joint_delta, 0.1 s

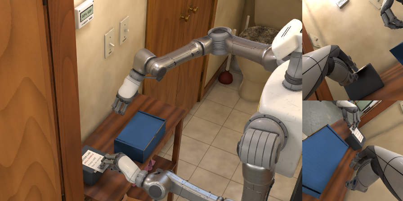R joints 67 41 -69 96 74 -54 -26, 692 -51 137, 27 -13 -95, 5 99 -12, 40, tips 14 23 134, 25 79 135, 6 79 136, -12 79 132. L joints -8 -9 -5 103 -27 -1 18, 611 219 79, 85 0 -53, -53 0 -85, 4, tips 17 -39 134, 25 -59 136, 7 -60 135, -11 -57 132. Torso joints 784. Base. Camera -70 1306 1426, 33 -71 -62, -88 -46 5

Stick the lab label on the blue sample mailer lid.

R500500500499501500499499t500500500m500500500 L502504495510499486503496t500495499i499505499m500501500r500502499 B500500500
